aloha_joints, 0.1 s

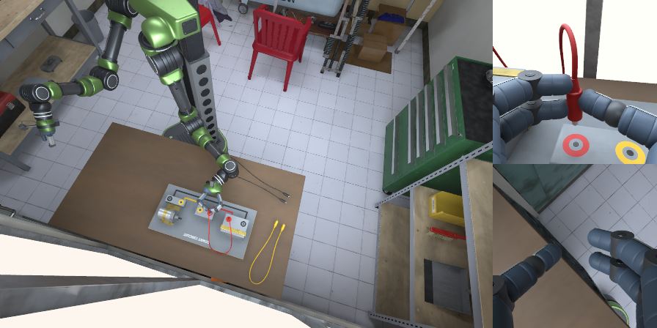R joints -33 49 81 18 -91 117, 682 157 1098, 45 -8 -89, 2 -99 10, 23, tips 0 -21 145, 12 19 146, -12 19 146. L joints 95 11 87 87 -86 4, 243 797 972, 65 76 0, 75 -65 -8, 5, tips 0 11 127, 12 -10 130, -12 -11 130. Torso joints 589. Base. Camera 293 1099 2095, -27 -33 -91, -83 56 4
[1.657, 0.194, 1.513, 1.511, -1.504, 0.075, 0.04, 0.000, 0.011, 0.127, 0.012, -0.010, 0.130, -0.012, -0.011, 0.130, -0.574, 0.860, 1.406, 0.310, -1.592, 2.050, 0.18, 0.000, -0.021, 0.145, 0.012, 0.019, 0.146, -0.012, 0.019, 0.146, 0.589, 0.000, 0.000, 0.000]

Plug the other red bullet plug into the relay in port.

[1.656, 0.195, 1.457, 1.504, -1.508, -0.002, 0.00, 0.000, 0.001, 0.121, 0.012, -0.002, 0.125, -0.012, -0.001, 0.125, -0.573, 0.860, 1.406, 0.310, -1.593, 2.050, 0.19, 0.000, -0.021, 0.145, 0.012, 0.020, 0.147, -0.012, 0.020, 0.147, 0.589, 0.000, 0.000, -0.001]
